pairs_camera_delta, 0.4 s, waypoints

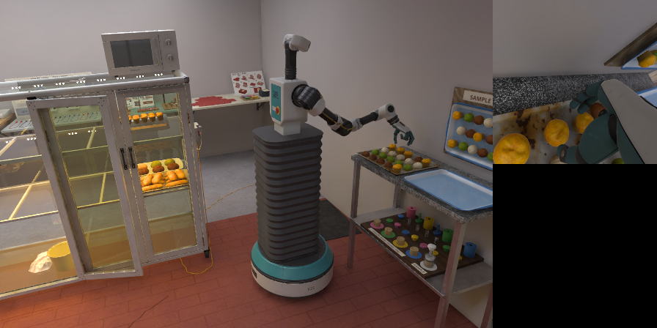R 952 -132 2104, 5 92 38, 89 13 -44, 56, tips 15 12 124, 24 82 125, 6 82 125, -9 40 66, -21 39 60. Base. Camera 807, -5 -92 -38

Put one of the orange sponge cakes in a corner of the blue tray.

position x=+0 y=+7 z=+2 rotation rx=+0.0 ry=+0.0 rz=-0.1 grip=-1 thumb thumb_x=+0 thumb_y=+2 thumb_z=+0 index index_x=+0 index_y=-1 index_z=+0 ring ring_x=+0 ring_y=+0 ring_z=+0 little little_x=-1 little_y=+0 little_z=-1
